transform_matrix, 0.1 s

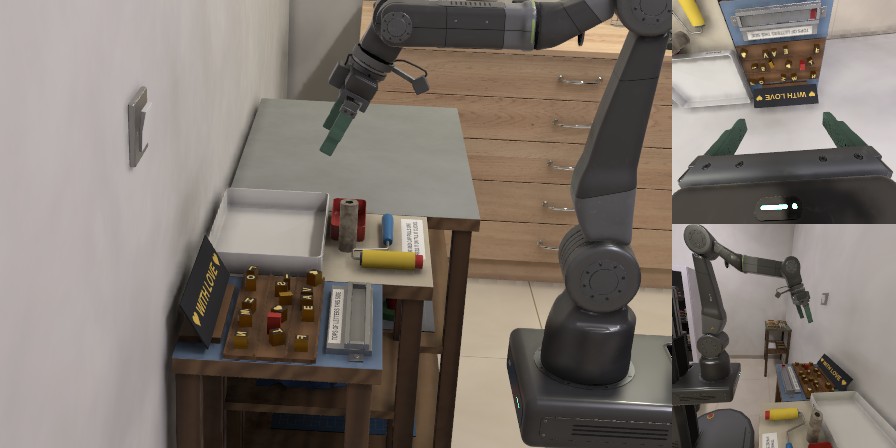R 500 -80 1139, 44 0 -90, 0 100 0, 110. Base. Camera 453 1638 1711, 2 -92 -39, -100 -4 4
matrix: -0.899 -0.003 0.438 0.500 -0.004 1.000 -0.002 -0.080 -0.438 -0.004 -0.899 1.139; gripper: 0.110
base: 0.000 0.000 0.000

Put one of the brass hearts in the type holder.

matrix: -0.899 -0.003 0.438 0.501 -0.004 1.000 -0.002 -0.080 -0.438 -0.004 -0.899 1.117
